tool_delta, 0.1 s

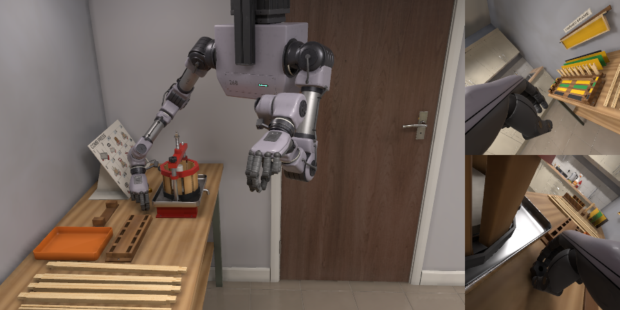R -400 794 1492, -1 100 0, 23 1 -97, 28, tips 15 25 124, 22 69 126, 5 67 125, -12 41 58, -27 38 53. L 53 405 848, -11 95 -28, 54 29 79, 22, tips 15 -28 124, 22 -66 126, 5 -65 125, -11 -40 66, -27 -37 60. Base. Camera 815, -1 36 93, 100 3 0

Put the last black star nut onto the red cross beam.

R497503484500500500485t501510498i499494499m500495499r500500499l500501499 L500500500500500500499t500500500i500499500m500500500r500500500l500500500 B500500500
